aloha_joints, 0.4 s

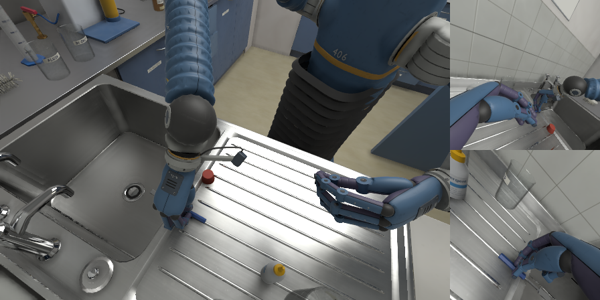R joints 120 5 -119 78 94 -45 44, 843 183 278, -8 -5 -100, 85 51 -9, 3, tips 15 32 144, 23 50 141, 6 51 142, -9 36 58. L joints 95 90 -81 133 64 -26 105, 623 321 437, 31 -85 -42, -94 -34 0, 0, tips 15 -36 144, 23 -46 142, 6 -45 142, -10 -51 137. Torso joints 223. Camera 881 359 748, -36 -47 -80, -83 55 5
[1.657, 1.570, -1.421, 2.316, 1.119, -0.446, 1.826, 0.00, 0.015, -0.036, 0.144, 0.023, -0.046, 0.142, 0.006, -0.045, 0.142, -0.010, -0.051, 0.137, 2.088, 0.095, -2.070, 1.361, 1.636, -0.779, 0.774, 0.03, 0.015, 0.032, 0.144, 0.023, 0.050, 0.141, 0.006, 0.051, 0.142, -0.009, 0.036, 0.058, 0.223]

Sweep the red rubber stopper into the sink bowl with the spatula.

[1.657, 1.569, -1.421, 2.316, 1.118, -0.446, 1.826, 0.00, 0.015, -0.040, 0.143, 0.022, -0.044, 0.141, 0.006, -0.044, 0.141, -0.010, -0.051, 0.137, 2.087, 0.094, -2.069, 1.359, 1.636, -0.779, 0.774, 0.07, 0.015, 0.029, 0.144, 0.023, 0.053, 0.142, 0.006, 0.054, 0.142, -0.009, 0.036, 0.058, 0.223]
